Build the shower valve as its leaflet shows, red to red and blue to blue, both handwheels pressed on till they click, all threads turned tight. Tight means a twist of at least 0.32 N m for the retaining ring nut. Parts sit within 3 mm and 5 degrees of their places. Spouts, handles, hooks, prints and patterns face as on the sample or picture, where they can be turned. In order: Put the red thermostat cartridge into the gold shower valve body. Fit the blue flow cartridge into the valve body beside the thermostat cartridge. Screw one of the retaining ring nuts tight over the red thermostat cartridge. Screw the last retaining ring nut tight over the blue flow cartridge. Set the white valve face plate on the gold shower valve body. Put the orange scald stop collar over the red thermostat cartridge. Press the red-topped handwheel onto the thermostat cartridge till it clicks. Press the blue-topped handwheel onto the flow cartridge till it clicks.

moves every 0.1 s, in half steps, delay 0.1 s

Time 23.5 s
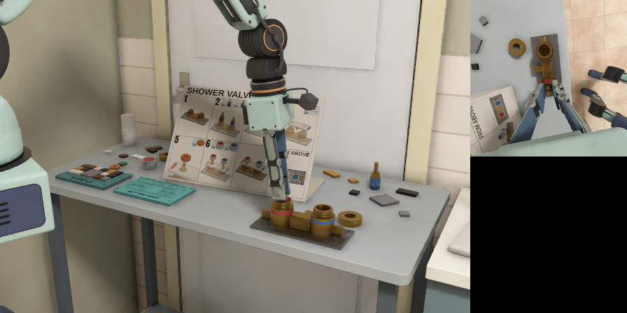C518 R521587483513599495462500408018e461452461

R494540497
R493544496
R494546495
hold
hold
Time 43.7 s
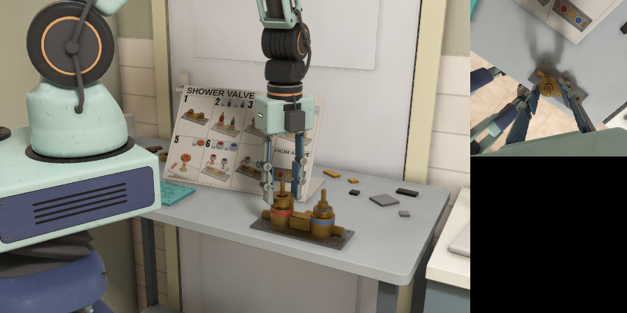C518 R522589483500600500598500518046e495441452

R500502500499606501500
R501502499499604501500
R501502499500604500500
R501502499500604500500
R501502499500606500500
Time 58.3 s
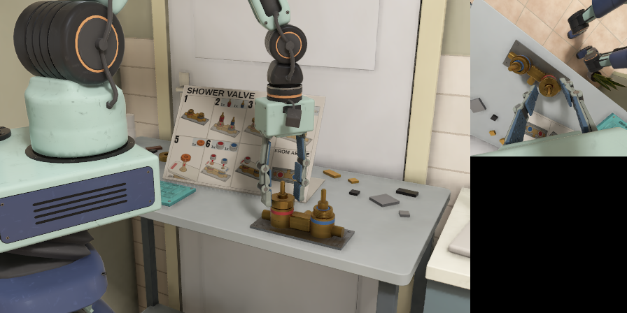C518 R522589483500600500416500446055e481442472

R500500500499392501500
R500500500499392501500
R500500500500392500500
R500500500500392500500
R500500500500392500500
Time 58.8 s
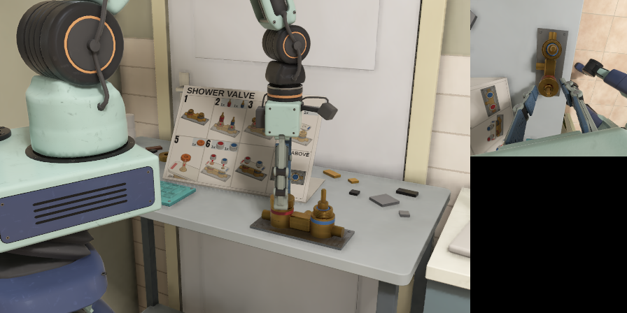C518 R522589483500600499501499400055e487441465

R500500500501392501500
R499500499501394501500
R500500500500392500500
R500500500500392500500
R500500500500394500500
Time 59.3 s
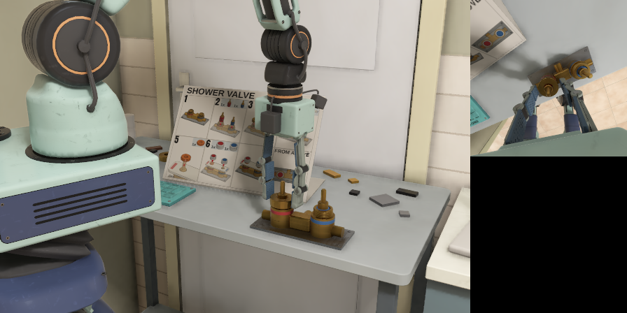C518 R522589483500600500586500449056e492441457

R500500500500392500500
R499500499500392500500
R500500500500392500500
R500502500500392500500
R500502500500394500500
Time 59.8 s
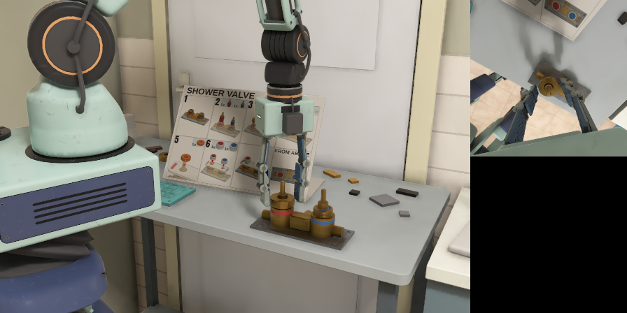C518 R522589483500600499588501547055e498442449

R500500500500394500500
R500500500500392500500
R499500499500390500500
R500500500500392500500
R500500500500392500500
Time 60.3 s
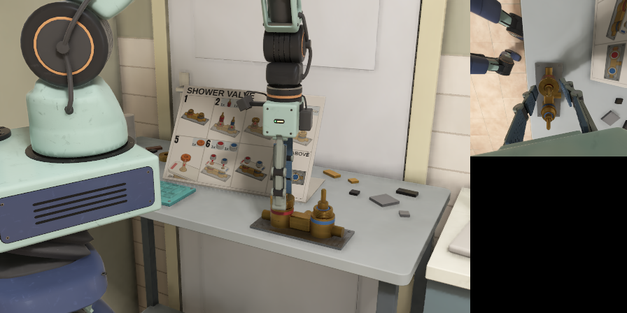C518 R522590483500600499506501600056e504445440

R499502501501394501500
R499500501501394501500
R500500500500392500500
R499500499500392500500
R500500500500400500500
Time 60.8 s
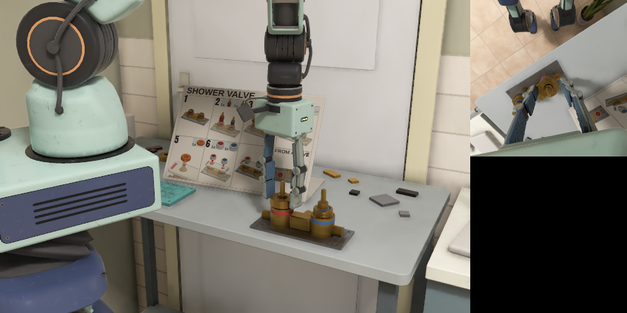C518 R521590483500600499419500558055e510450430

R500500500500438500500
R500502500500478500500
hold
R500500500500500500484
hold
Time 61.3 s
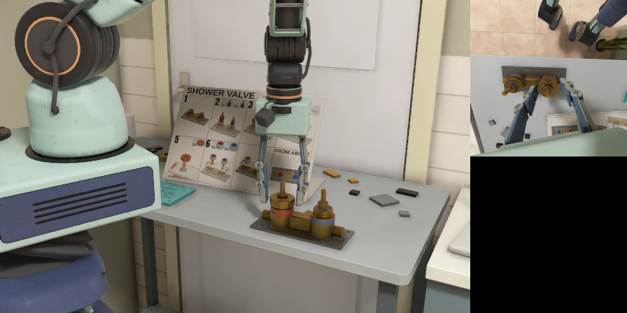C518 R521590483500600499403500524055e512452428

hold
hold
hold
hold
hold
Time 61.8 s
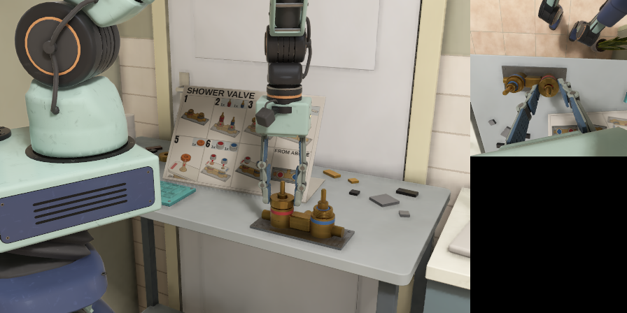C518 R522590483500600499403500523046e512452428

hold
R497500500500546500500
R497500500500590500500
R499500499500606500500
R499500499500610500500
R500500500500612500500
